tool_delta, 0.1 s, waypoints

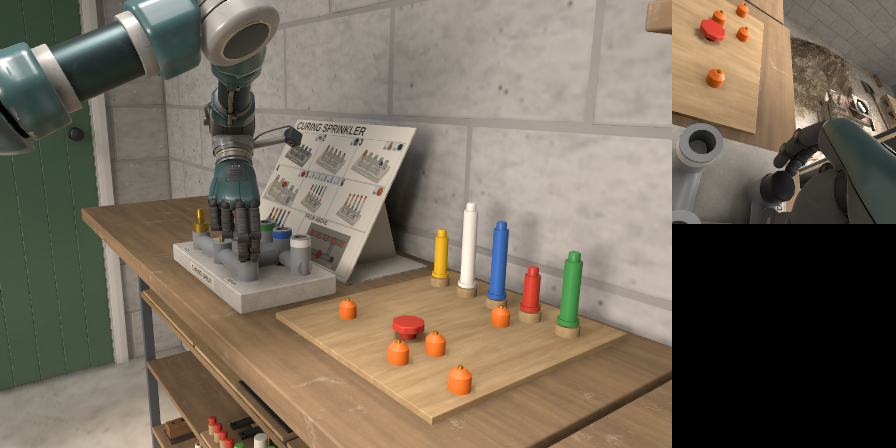R -141 238 846, -1 100 0, 20 0 -98, 39, tips 15 20 124, 24 74 125, 7 73 125, -10 40 66, -22 39 60. Base. Camera 322, 0 23 97, 100 0 0

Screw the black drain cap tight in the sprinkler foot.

R501500500501500425499t500500500i500500500m500500500r500500499l500500500 B500500500
